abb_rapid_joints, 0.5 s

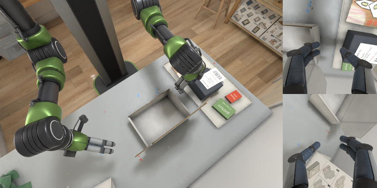R joints 13 8 103 0 -111 -58, 555 -257 951, 46 45 -77, 55 54 64, 50, tips 0 -34 145, 12 34 147, -12 33 146. L joints -14 11 93 -38 -104 -87, 536 171 899, 7 -5 -100, 5 100 -5, 52, tips 0 35 145, 12 -34 147, -12 -34 147. Torso joints 704. Base. Camera 667 -133 1497, -34 17 -92, 58 81 -6
T_ROB_R: MoveAbsJ [13.4,7.9,103.4,-0.1,-111.4,-57.9], vmax, fine, tool0;
T_ROB_R: g_MoveTo 50.4;
T_ROB_R: Set_thumb [0.0,-34.2,145.4];
T_ROB_R: Set_index [11.5,33.6,146.9];
T_ROB_R: Set_middle [-11.5,33.1,146.4];
T_ROB_L: MoveAbsJ [-14.0,10.7,92.5,-38.5,-104.1,-86.7], vmax, fine, tool0;
T_ROB_L: g_MoveTo 51.9;
T_ROB_L: Set_thumb [0.0,35.1,145.4];
T_ROB_L: Set_index [11.5,-33.9,146.8];
T_ROB_L: Set_middle [-11.5,-33.8,146.9];
Set_torso [704.2];
Set_base [0.0,0.0,0.0];

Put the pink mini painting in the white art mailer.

T_ROB_R: g_MoveTo 50.6;
T_ROB_R: Set_thumb [0.0,-34.2,144.9];
T_ROB_R: Set_index [11.5,33.4,147.0];
T_ROB_R: Set_middle [-11.5,33.7,146.5];
T_ROB_L: MoveAbsJ [-11.9,5.1,99.3,-39.3,-101.3,-89.2], vmax, fine, tool0;
T_ROB_L: g_MoveTo 69.0;
T_ROB_L: Set_thumb [0.0,45.6,145.4];
T_ROB_L: Set_index [11.5,-44.8,146.9];
T_ROB_L: Set_middle [-11.5,-44.6,146.9];
Set_base [0.1,0.0,0.0];
